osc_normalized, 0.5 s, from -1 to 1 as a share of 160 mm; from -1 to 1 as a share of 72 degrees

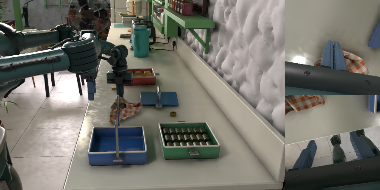R 396 31 137, 0 0 -100, -17 -99 0, 70. L 534 214 42, 0 0 -100, 94 -34 0, 2. Base. Camera 329 -1102 534, 21 92 -34, 97 -23 0

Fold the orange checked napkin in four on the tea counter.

[0.000, 0.000, 0.000, 0.000, 0.000, 0.000, -0.27, -0.024, 0.046, -0.084, 0.000, 0.000, 0.000, 0.28, 0.000, 0.000, 0.000]
